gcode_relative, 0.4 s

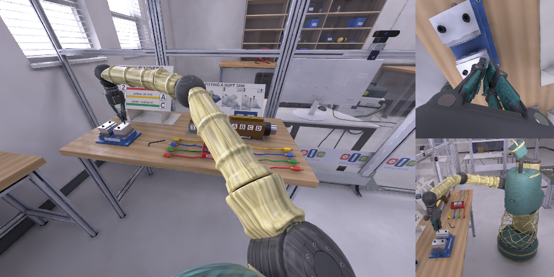R 988 -183 136, 0 0 -100, 3 -100 0, 6. Base. Head -42 34. Camera 116 -60 480, 62 -55 -56, -67 -74 0

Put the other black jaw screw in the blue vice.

G91 G1 X0.2 Y-0.2 Z-10.6 A0.0 B0.0 C0.0 S0.0
